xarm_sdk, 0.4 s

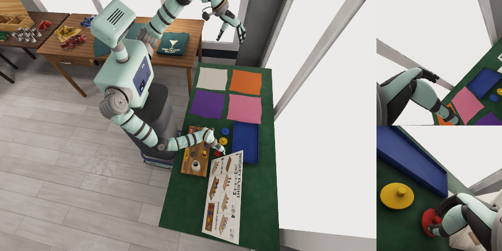R 560 -175 24, 0 0 -100, 94 -35 0, 30, tips 13 18 104, 17 60 105, 3 60 105. L 508 92 660, 0 0 -100, -100 0 0, 81, tips 13 10 103, 18 -89 104, 3 -90 105. Base. Camera 515 -602 1129, -16 46 -87, 97 22 -6
right.set_servo_cartesian([559.7, -175.2, 23.6, 179.9, 0.3, 69.6])
right.set_gripper_position(312)
right.move_thumb(12.6, 18.1, 104.2)
right.move_index(17.5, 60.1, 105.0)
right.move_middle(3.4, 60.5, 105.0)
left.set_servo_cartesian([508.2, 92.1, 660.2, -179.9, -0.1, -90.0])
left.set_gripper_position(850)
left.move_thumb(12.7, 10.3, 103.3)
left.move_index(17.8, -89.1, 104.3)
left.move_middle(3.4, -89.6, 105.2)
base.move(0.0, 0.0, 0.0)

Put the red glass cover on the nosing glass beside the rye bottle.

right.set_servo_cartesian([558.6, -175.8, 24.1, 179.9, 0.3, 69.6])
right.set_gripper_position(263)
right.move_thumb(12.6, 21.1, 104.2)
right.move_index(17.5, 57.1, 105.0)
right.move_middle(3.4, 57.0, 105.0)
left.set_servo_cartesian([508.3, 91.9, 660.2, -179.9, 0.0, -90.0])
base.move(0.1, 0.1, 0.0)
